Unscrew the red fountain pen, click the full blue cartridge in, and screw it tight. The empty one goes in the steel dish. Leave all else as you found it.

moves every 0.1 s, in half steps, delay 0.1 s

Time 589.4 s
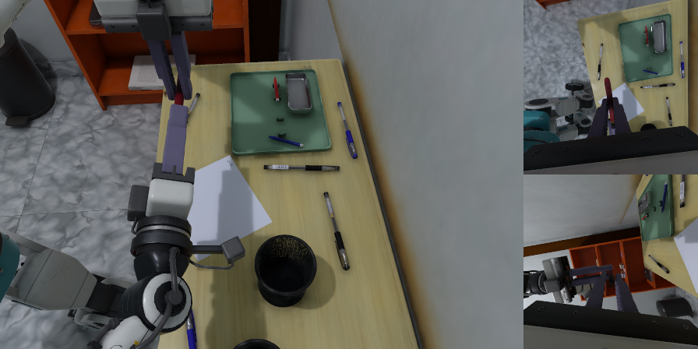C558 R470604340498500600464593500022e441581208 L470606352500600500600500502012e428569406

R500500500
R500500500500500500487
R500500500500500500500
hold
hold
hold
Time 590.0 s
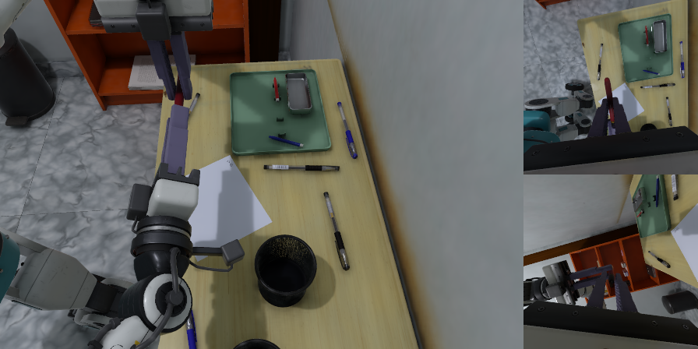C558 R470604340498500600460591499013e441580208 L470605352500600500600500502012e428569406

hold
R500498500501500474500
R500498500501500430495
R500498500501500402504
R500498500501500393500
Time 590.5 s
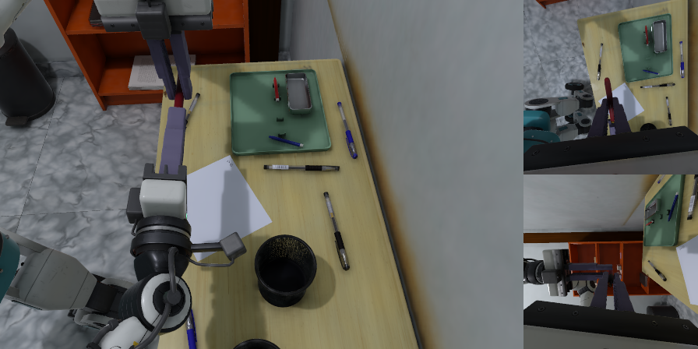C558 R470604340498500600484599500012e441582208 L470605352500600500600500502012e427569406

R500500500501500391500
R500500500501498391500 L498502504
R502500501501500391500 L500500504
R503498499501500391500 L499500506
R502500496501500393500 L499500506
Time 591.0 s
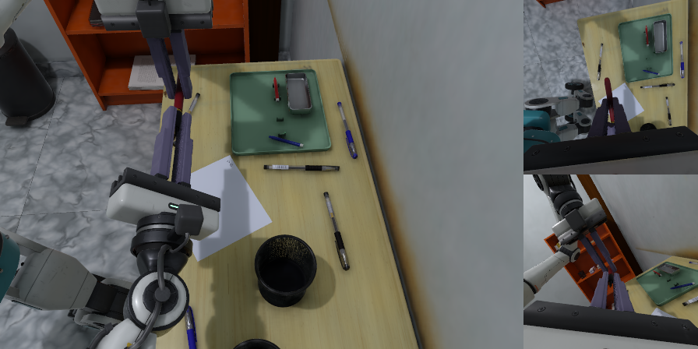C558 R470603341498500600583555502013e440591206 L470605353500600499600500502012e427570406

R502500496502500393500 L500502509
R502500496503500392500
R502500495501500391500
R503500493501500391500
R503500493503500392500
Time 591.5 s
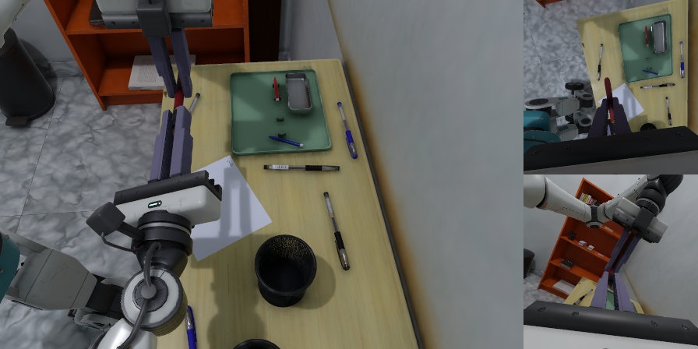C558 R470603341497501600590456503013e439600206 L470605353500600499600500502012e427570406

R502500495503500392500
R502500495503502392500
R502498495503502392500
R502498495503500392500
R502498495503500392500
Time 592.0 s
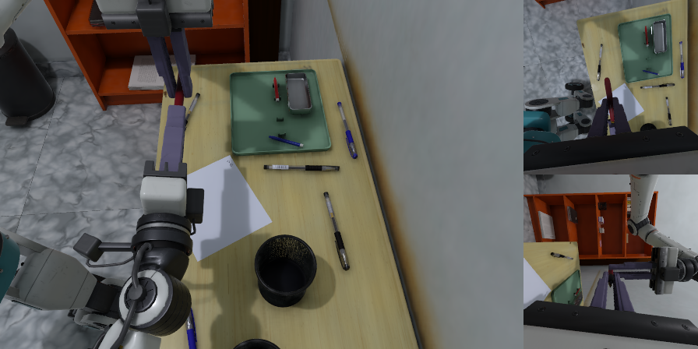C558 R470604341497500600506400501013e436609207 L470605353500600499600500502012e427570406

R502498495503502392500
R501498494503500392500
R501498494503500392500
R502498495503500392500
R502498495503500392500
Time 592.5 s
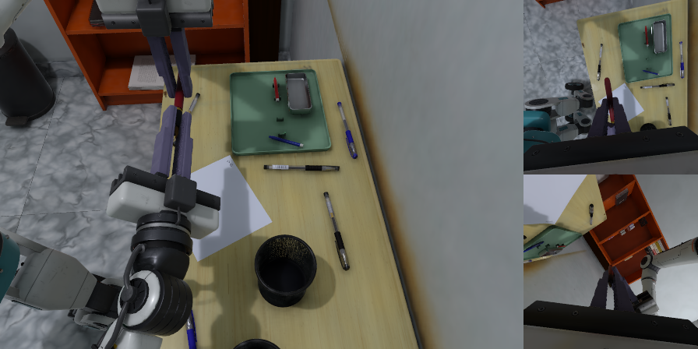C558 R470604341498501600417444498013e433618211 L470605353500600499600500502012e427570406

R502498495503500392500
R501498494503500392500
R501498494503500392500
R501498494503500392500
R501498494503500392500
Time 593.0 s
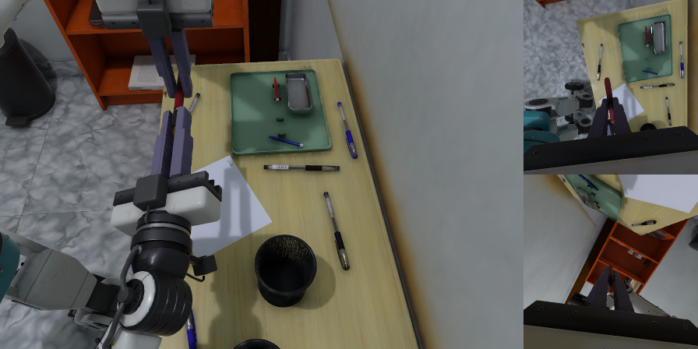C558 R470604341498501600410544498013e430625215 L470605353500600499600500502012e427570406

R499498497503500392500
R497498501501498391500
R499498502501498391500
R499500502501500417500
R499500502500500461500
